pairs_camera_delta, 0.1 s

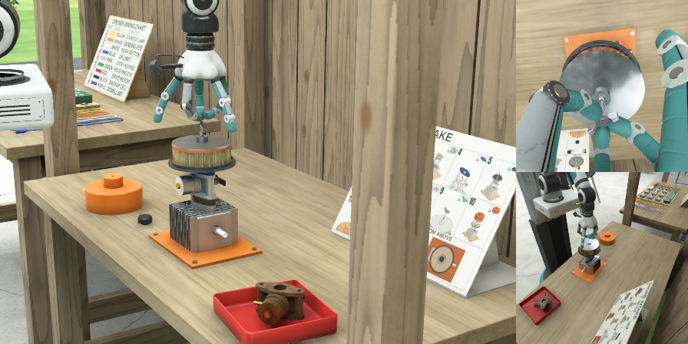R -120 -111 1721, -1 96 28, 47 -24 85, 12, tips 0 -13 132, 90 -29 145, 9 12 132, -8 12 132, -90 -29 145. Base. Camera 1395, 0 -96 -28

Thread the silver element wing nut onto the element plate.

position x=+1 y=+5 z=+1 rotation rx=+0.1 ry=+0.0 rz=+0.0 grip=-12 thumb thumb_x=+0 thumb_y=+4 thumb_z=-3 index index_x=+0 index_y=+0 index_z=+0 middle middle_x=-1 middle_y=-2 middle_z=-2 ring ring_x=+1 ring_y=-2 ring_z=-2 little little_x=+0 little_y=+0 little_z=+0 | base forward=+0 left=+0 turn_left=+0.0
